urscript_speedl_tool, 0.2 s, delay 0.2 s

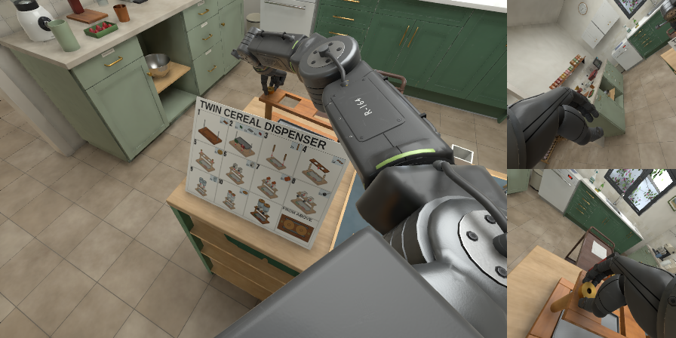R 58 454 693, 0 100 0, 68 0 73, 22, tips 14 21 104, 24 54 105, 7 56 105, -9 37 46, -18 35 43. L -556 181 184, -10 93 36, 1 36 -93, 16, tips 13 -25 105, 20 -53 105, 5 -54 106, -8 -34 55, -18 -33 50. Base. Head -33 52. Camera 636, 0 79 61, 100 0 0

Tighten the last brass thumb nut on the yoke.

speedl(in_tool([0.001, -0.001, -0.002, 0.00, 0.00, 0.00]), a=5) # right
rq_move(164) # right
set_thumb([0.003, -0.016, 0.001]) # right
set_index([-0.003, 0.014, 0.001]) # right
set_middle([0.000, 0.010, 0.001]) # right
set_ring([0.000, 0.000, 0.000]) # right
set_little([0.000, 0.000, 0.000]) # right
speedl(in_tool([0.000, 0.001, -0.001, 0.00, 0.00, 0.00]), a=5) # left
rq_move(202) # left
set_thumb([0.000, 0.000, 0.000]) # left
set_index([0.000, 0.000, 0.000]) # left
set_middle([0.000, 0.000, 0.000]) # left
set_ring([0.000, 0.000, 0.000]) # left
set_little([0.000, 0.000, 0.000]) # left
set_base([0.000, 0.000, 0.00])
set_head([0.00, 0.00])
